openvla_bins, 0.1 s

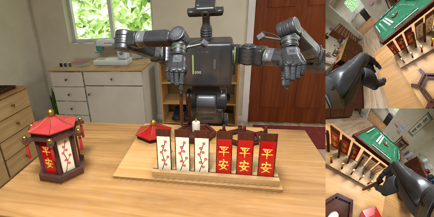R 72 -72 1019, 5 96 29, -20 29 -94, 2, tips 15 32 124, 16 55 126, 7 44 64, -10 41 57, -22 41 52. L 454 -89 965, 4 95 31, 20 -31 93, 18, tips 15 -24 124, 15 -70 126, 6 -43 74, -10 -40 66, -21 -39 59. Base. Camera 589, -6 -93 -37

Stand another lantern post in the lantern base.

129 121 146 128 128 128 0 128 128 128 128 128 128 128 128 128 128 128 128 128 128 128 128 128 128 128 128 128 48 128 128 128 128 128 128 128 128 128 128 128 128 128 128 128 128 128 128
